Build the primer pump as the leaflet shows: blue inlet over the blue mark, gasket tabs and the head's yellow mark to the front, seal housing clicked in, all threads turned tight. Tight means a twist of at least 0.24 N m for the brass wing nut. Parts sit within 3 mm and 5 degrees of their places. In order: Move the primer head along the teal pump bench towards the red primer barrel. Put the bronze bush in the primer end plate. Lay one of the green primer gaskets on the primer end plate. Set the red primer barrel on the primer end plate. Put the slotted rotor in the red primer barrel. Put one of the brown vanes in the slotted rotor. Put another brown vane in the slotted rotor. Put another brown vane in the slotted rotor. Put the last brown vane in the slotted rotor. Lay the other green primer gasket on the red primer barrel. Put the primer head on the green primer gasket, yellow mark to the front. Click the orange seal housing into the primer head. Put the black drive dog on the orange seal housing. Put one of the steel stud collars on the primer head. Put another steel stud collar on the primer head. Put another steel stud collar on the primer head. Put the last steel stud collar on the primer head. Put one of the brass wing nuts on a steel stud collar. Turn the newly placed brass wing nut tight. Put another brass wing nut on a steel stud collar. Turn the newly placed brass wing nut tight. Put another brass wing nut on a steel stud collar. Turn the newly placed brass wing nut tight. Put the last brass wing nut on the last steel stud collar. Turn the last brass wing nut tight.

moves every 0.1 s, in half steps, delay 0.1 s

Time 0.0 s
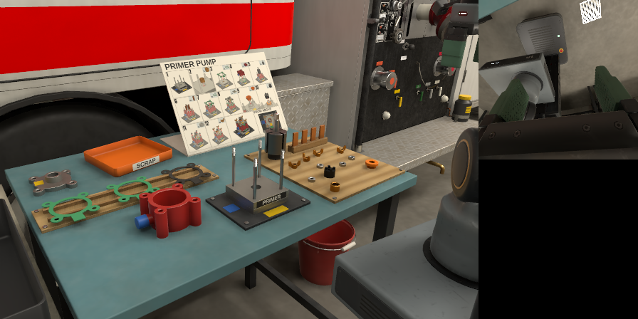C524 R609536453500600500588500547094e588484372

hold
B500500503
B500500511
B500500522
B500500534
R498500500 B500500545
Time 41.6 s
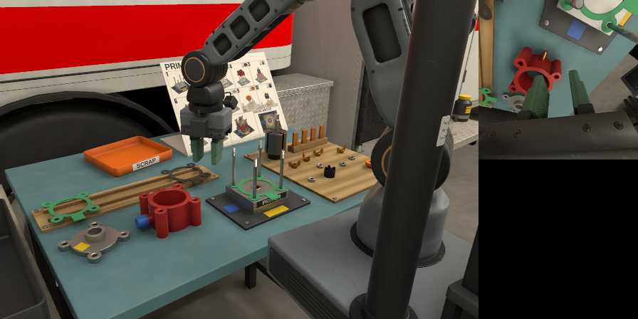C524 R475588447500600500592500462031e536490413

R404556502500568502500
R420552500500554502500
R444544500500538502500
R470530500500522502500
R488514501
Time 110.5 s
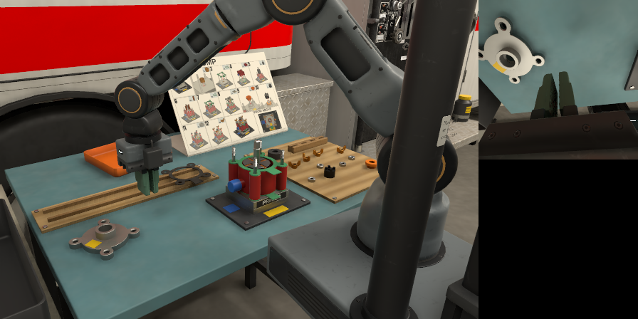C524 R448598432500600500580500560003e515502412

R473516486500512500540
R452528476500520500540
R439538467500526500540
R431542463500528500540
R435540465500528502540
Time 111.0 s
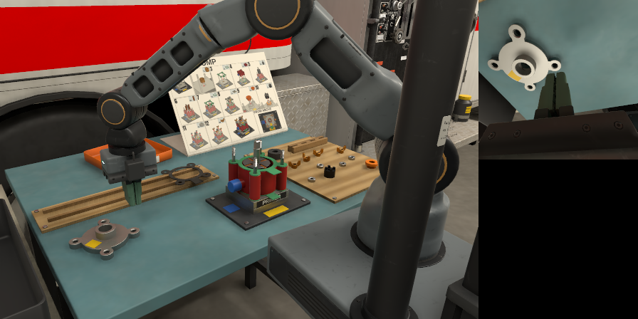C524 R439603428500600500587500549006e508508411

R448532472500522502537
R467520483500514502500
R483510491500508500500
hold
R500500500
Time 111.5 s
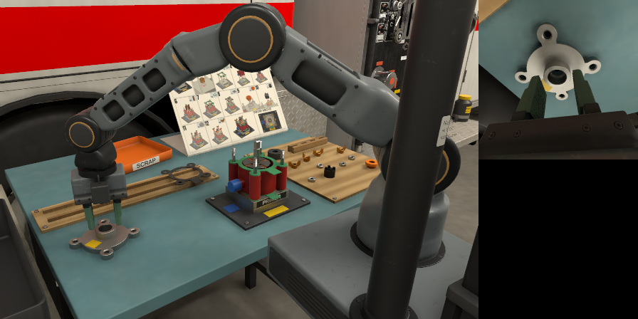C524 R427611421500600500594500534040e499518409

hold
hold
hold
R500512502
R500526502
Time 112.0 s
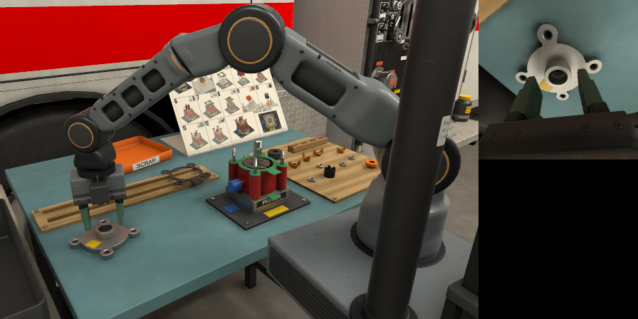C524 R427611421500600500594500533052e499519409

R500532502
R500528500
R500518500
R500506500
hold
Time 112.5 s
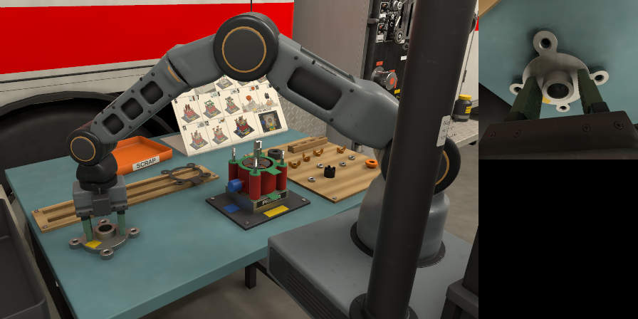C524 R427617422500600500594500533052e497522409

hold
R500500500500500500460
R500500500500500500460
R500500500500500500460
R500500500500500500460
R500500500500500500460
hold
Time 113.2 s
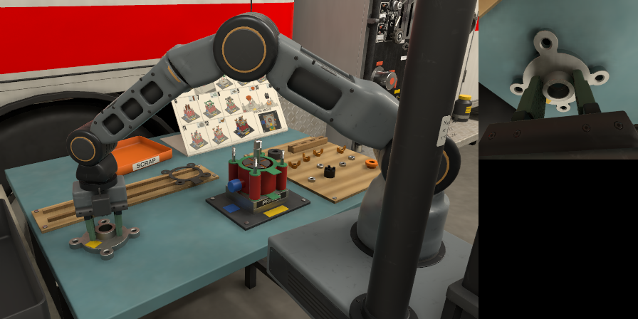C524 R427617422500600500594500533040e497522409

R500498500
R500490500
R504480502500498500500
R523460512500490502500
R548444526500480502500
R571434537500472500500
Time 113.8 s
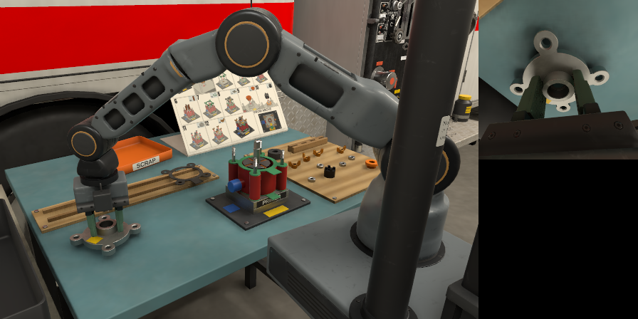C524 R429613423500600500593500536040e499518409

R584438544500468498500
R588442547500466498500
R590444549500464500500
R590444547500464500500
R592444547502464500500
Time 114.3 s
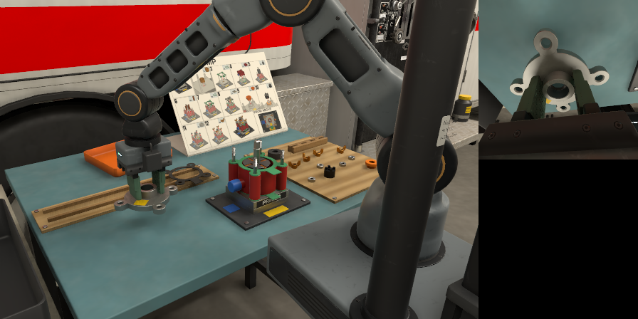C524 R450598434499600500579501561040e517501413

R592444547502464498500
R592444547500464498500
R590446547500464498500
R592448549500464500500
R594454551502464500500
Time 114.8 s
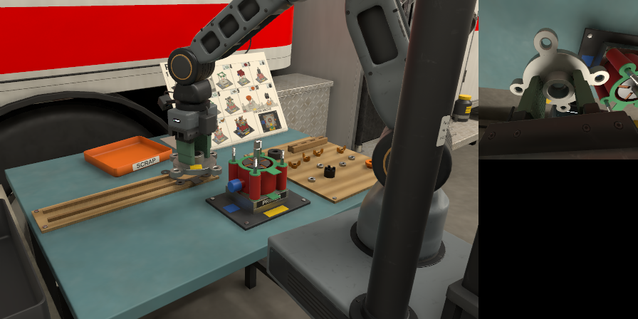C524 R473584446500600500555501583040e537489412

R596460553502462500500
R596472553502462498500
R594484549500462498500
R575492540500470498500
R552494528500480498500
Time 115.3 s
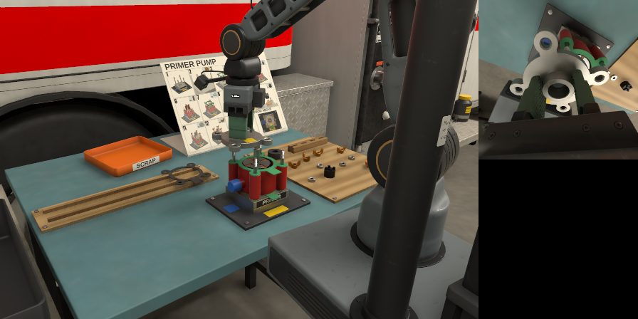C524 R498576458499600500524500597040e553485408

R527498514502488498500
R508498505
R500498502500500500500
hold
hold
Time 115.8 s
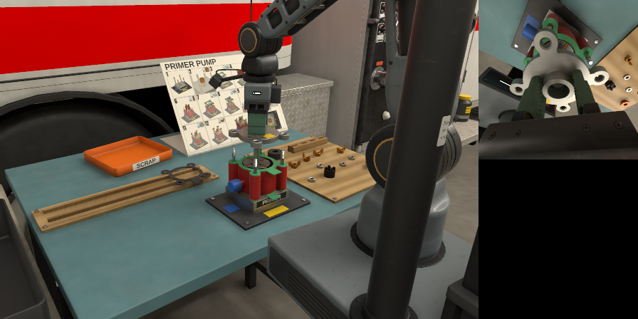C524 R505575462500600500515500599040e555484407

R500504500
R498512500
R500522500
R500528498
R500526498
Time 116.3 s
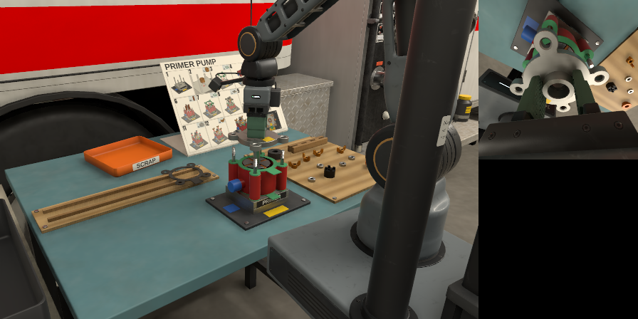C524 R505578462500600500515500599040e554485409

R500520500
R500516502
R502516500
R500526500
R500534500
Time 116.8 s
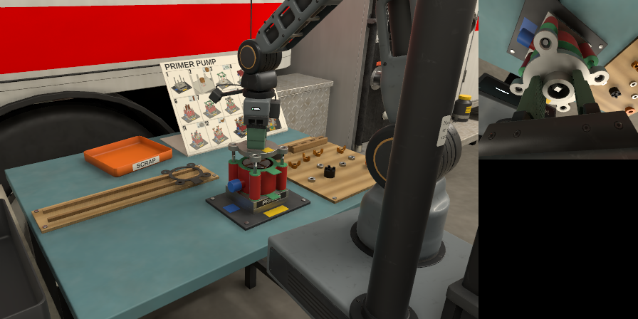C524 R505584462500600500515500599040e552485411

R500532500
R500524500
R500512500
hold
hold
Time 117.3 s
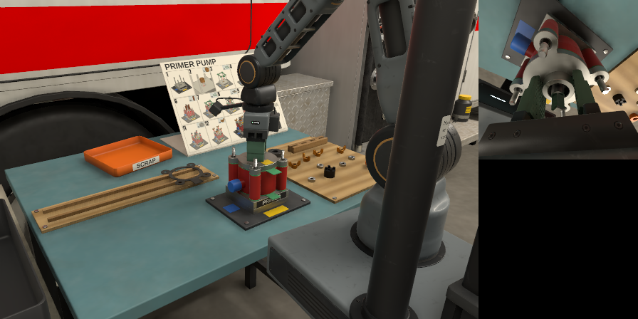C524 R505591462500600500515500599040e549487415

R500500500500500500510
hold
hold
hold
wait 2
R500492500
